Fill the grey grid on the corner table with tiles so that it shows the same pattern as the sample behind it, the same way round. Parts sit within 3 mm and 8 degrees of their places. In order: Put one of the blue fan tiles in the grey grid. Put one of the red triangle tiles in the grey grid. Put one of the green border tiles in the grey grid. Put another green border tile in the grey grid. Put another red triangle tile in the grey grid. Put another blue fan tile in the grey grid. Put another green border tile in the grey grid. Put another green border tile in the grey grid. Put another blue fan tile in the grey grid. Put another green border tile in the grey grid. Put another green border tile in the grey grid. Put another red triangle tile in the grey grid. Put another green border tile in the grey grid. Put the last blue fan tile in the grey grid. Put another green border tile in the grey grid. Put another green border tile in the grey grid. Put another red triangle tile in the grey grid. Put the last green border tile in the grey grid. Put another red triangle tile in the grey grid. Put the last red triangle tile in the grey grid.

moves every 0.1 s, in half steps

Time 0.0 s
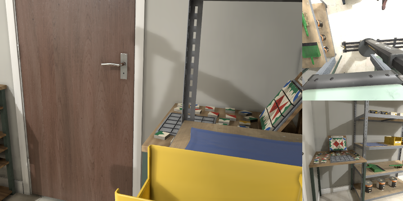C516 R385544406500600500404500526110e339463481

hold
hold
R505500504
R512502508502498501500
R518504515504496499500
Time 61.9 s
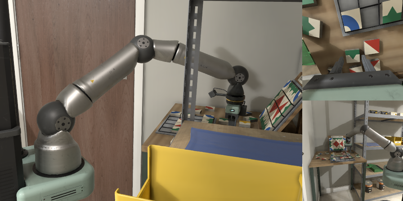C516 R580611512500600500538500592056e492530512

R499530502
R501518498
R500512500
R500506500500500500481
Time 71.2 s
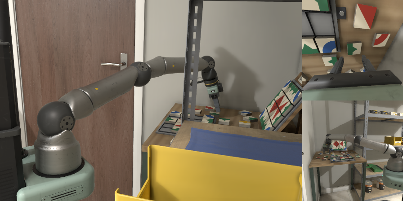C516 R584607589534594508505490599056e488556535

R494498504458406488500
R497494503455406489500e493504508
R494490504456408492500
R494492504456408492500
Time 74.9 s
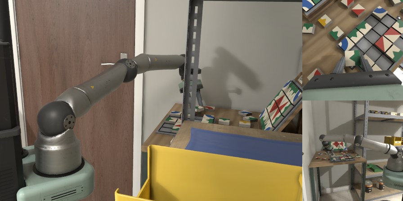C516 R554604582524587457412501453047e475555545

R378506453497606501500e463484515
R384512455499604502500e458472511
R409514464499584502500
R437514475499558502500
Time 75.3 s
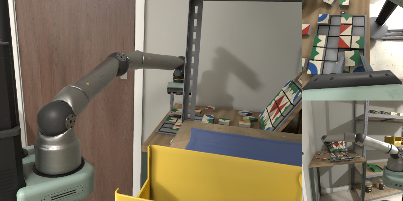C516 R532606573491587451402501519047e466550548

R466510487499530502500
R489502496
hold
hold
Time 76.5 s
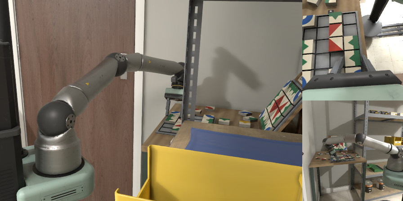C516 R529613572486587452404500528056e464550549

R500478500
R502460501502496501500
R516466514506480500500
R532482532512458502500
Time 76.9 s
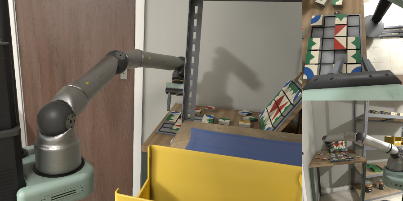C516 R531607574489588453402499521056e464548548

R549488550516432501500e509504499
R563488563517412499500e509508499
R569494571511402497500e511514499
R571500572506400494500
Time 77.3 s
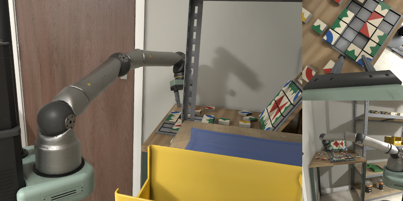C516 R545604589518592466412500452056e467550547

R569510571497400489500
R568514569490404486500
R555514556488424485500
R538512538491450489500
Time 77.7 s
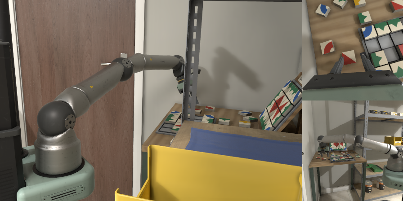C516 R558607602544588480458500409056e470555548

R518506521496474492500
R506504506499490497500
hold
hold
hold
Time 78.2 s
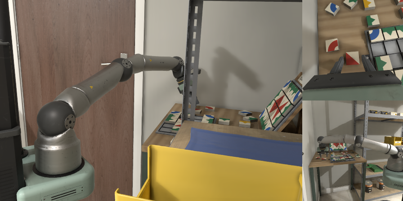C516 R560608603547587483465500406056e470555548

hold
R502516501
R501532503
R502532501
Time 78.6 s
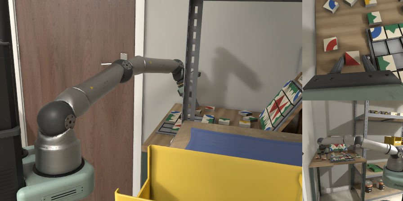C516 R560612604547587482465500406056e470557549

R500520500
R500512500
R500506500500500500481
hold
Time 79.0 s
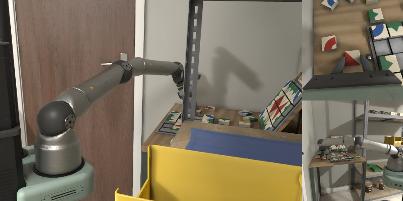C516 R560614603547587483465500406047e469558549

hold
hold
R500496500
R500474500
R499452496
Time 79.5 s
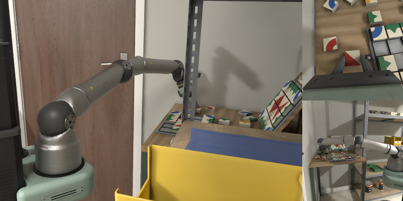C516 R560610603547587483465500406047e470557549

R496456475
R489474450500498500500e446430499
R483482423500496500500
R480484403
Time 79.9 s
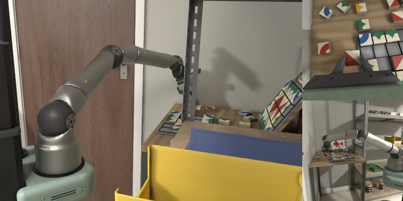C516 R557605590547587484467500405047e460542547

R480490390498496499500
R477498385498494499500
R476506382
R477512385499496502500e470438458
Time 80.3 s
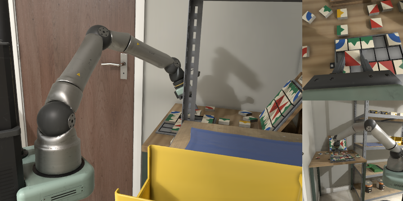C516 R553605565548586486471501404047e449523538

R483514406
R486514434498498499500
R493510464
R498504487
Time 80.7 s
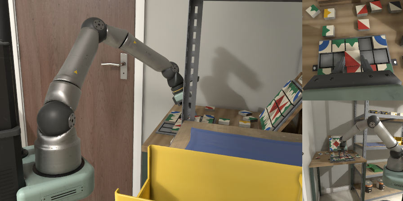C516 R550607552549586486472500404047e446516533

hold
hold
R499498502
hold
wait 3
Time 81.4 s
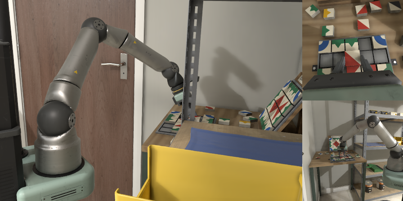C516 R550607552548586486472500404047e446516533

R502512501
R502526501
R500526500
R500518500
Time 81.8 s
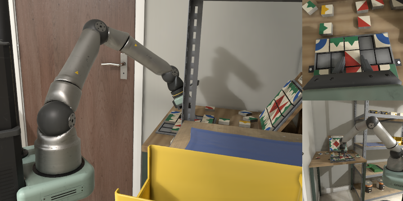C516 R550612553548586486472500404047e447518534

R500510500
R500506500500498500514
R500502500500498500509
hold
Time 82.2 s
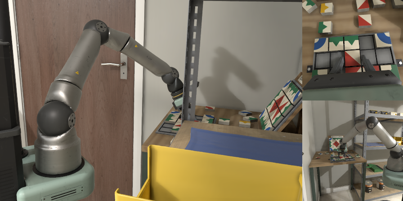C516 R550613553549586486473500404056e447518534

hold
R500496500
R500478500
R504460501
R524466510501502504500
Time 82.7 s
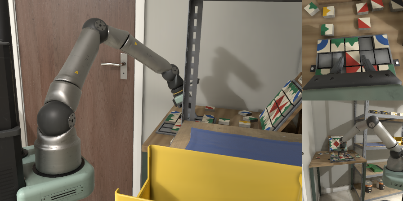C516 R551608553549586486473500404056e447516532

R550482521502502507500e547520503
R582490531505502510500e577542509
R600492542504502514500
R606502541504502514500
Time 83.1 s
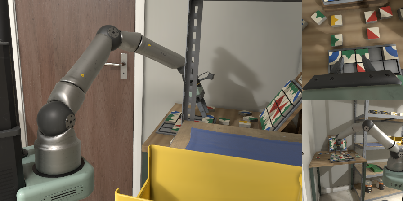C516 R564605558543589487471500404056e463525534

R601510540504502512500
R584514534505502510500
R563516525504500508500
R537510514503500505500
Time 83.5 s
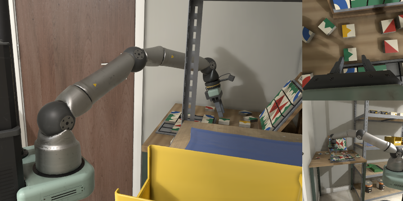C516 R585607567533594489470499405056e486544531

R515504507
hold
hold
hold
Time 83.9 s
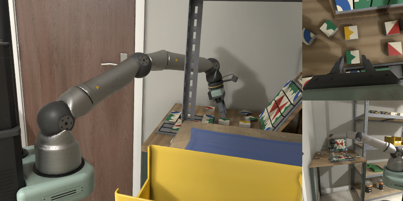C516 R587608568532594489470499405056e489547531

hold
R500516500
R500530500
R500530500
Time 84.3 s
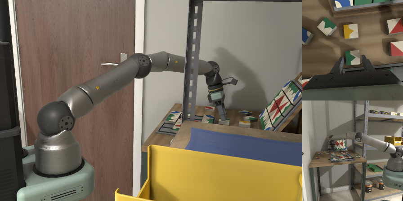C516 R587612568532594489470499405056e489548531

R500522500
R500514500
hold
hold
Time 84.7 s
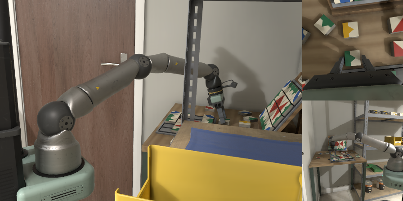C516 R587614568533594489470500405056e489549532

R500500500502500501481
hold
R500500500
hold
R500496500
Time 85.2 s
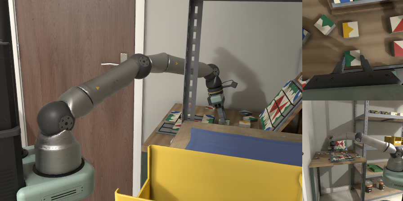C516 R587614568532594490470500405047e489548531

R500474500
R497452501
R481456506e479478508
R462474513e458468518
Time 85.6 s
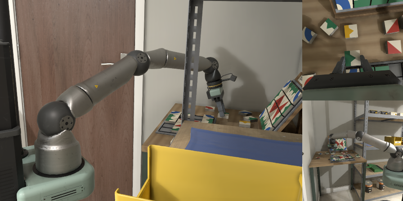C516 R584607569532594490470500405047e487545531

R436484523498498499500e438450522
R415490527e424442521
R405498532500498500500e419448522
R410508531500498500500
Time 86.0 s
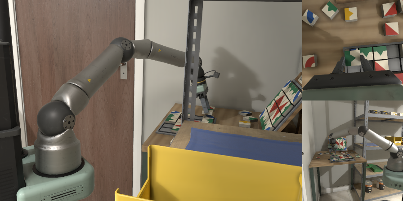C516 R566605575533594491472501404047e471534536

R431510524
R455510515
R479508506
R493502502
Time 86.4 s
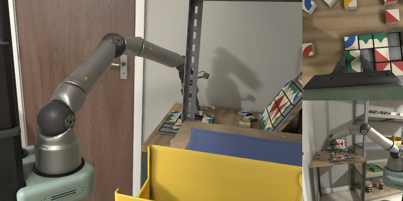C516 R557607577533594490472500404047e463530538

R500500500500498500500
hold
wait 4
R500502500
hold
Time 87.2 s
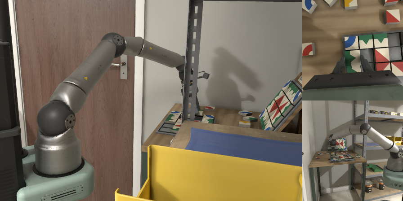C516 R558607577533594491473500404047e463530538

hold
hold
R500512500
R500526500
